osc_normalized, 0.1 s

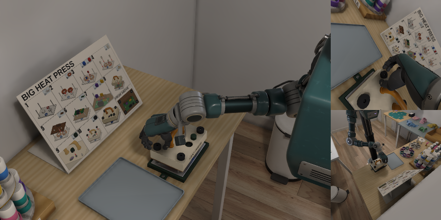R 511 -125 95, 6 -15 -99, 95 31 1, 33, tips 15 23 125, 23 71 125, 6 71 125, -10 40 66, -21 39 60. Base. Camera 73 631 1024, 35 -66 -66, -88 -47 -1

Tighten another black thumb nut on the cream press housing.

[0.000, 0.000, 0.000, 0.000, 0.000, 0.000, 0.58, -0.001, 0.037, -0.003, 0.000, -0.031, 0.000, 0.000, -0.035, 0.000, 0.000, 0.000, 0.000, 0.000, 0.000, 0.000, 0.000, 0.000, 0.000]
